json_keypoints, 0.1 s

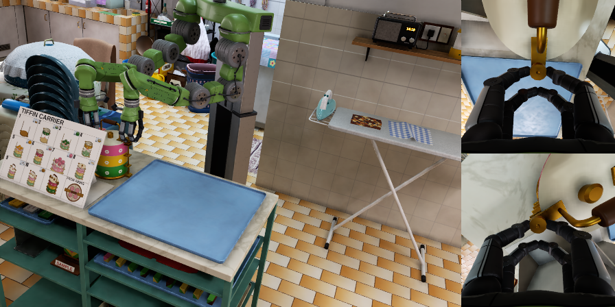R 661 28 1003, 0 0 -100, -5 100 0, 20, tips 19 -17 146, 18 18 146, -18 5 142, -18 -6 142. L 536 185 1003, -1 0 -100, -82 -57 1, 20, tips 19 18 146, 18 -19 146, -18 -5 141, -18 5 141. Base. Camera 1157 1605 1761, -56 -69 -46, -81 58 11
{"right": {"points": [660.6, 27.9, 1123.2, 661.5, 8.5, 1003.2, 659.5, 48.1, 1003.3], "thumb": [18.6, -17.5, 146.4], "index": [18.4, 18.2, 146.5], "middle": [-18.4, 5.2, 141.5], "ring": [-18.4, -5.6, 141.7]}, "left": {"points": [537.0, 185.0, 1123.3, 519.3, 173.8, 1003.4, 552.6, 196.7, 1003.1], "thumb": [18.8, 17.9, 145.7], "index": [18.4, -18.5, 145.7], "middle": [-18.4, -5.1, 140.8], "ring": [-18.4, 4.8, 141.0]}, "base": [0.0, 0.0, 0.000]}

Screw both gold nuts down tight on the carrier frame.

{"right": {"points": [660.5, 28.2, 1123.8, 661.0, 16.3, 1003.8, 659.8, 40.9, 1003.9], "thumb": [18.6, 1.1, 138.4], "index": [18.4, -8.3, 134.0], "middle": [-18.4, -5.3, 136.1], "ring": [-18.4, 4.9, 136.2]}, "left": {"points": [539.0, 186.2, 1124.3, 528.2, 181.1, 1004.3, 549.5, 191.4, 1004.3], "thumb": [18.1, -10.4, 131.2], "index": [18.4, 20.7, 123.6], "middle": [-18.4, 18.6, 126.3], "ring": [-18.4, -19.0, 126.5]}}
